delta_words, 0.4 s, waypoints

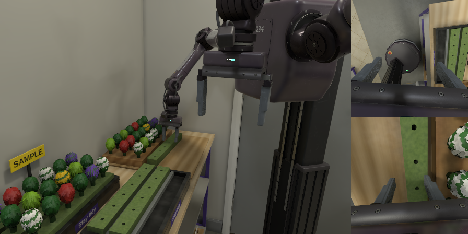R -18 471 1225, -3 100 -7, -95 -1 31, 56. L 112 129 479, 0 100 0, -88 0 48, 110. Base. Camera 546, 1 28 96, 100 -2 0

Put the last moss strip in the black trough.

R left 12 away 3 tipaway 0 L left 1 B500500500
